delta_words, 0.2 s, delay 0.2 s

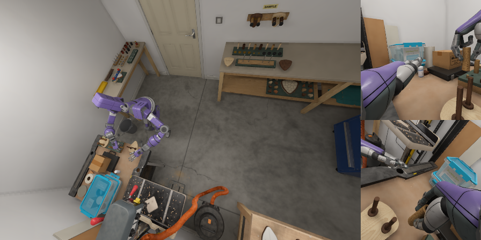R -1041 1386 293, 0 100 0, 8 0 -100, 16, tips 15 33 124, 24 63 125, 6 64 126, -10 42 57. L -876 1454 228, -65 76 9, 54 37 76, 30, tips 56 -104 74, 27 -144 97, 4 -153 102, -18 -145 97. Base. Camera 1553, -20 90 38, 98 21 0

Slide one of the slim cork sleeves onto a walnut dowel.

R right 83 up 5 away 3 tipaway 0 close 15t501506498i499497499m500497499r500500501 L right 0 open 1t500500500i500501500m500500500r500499500
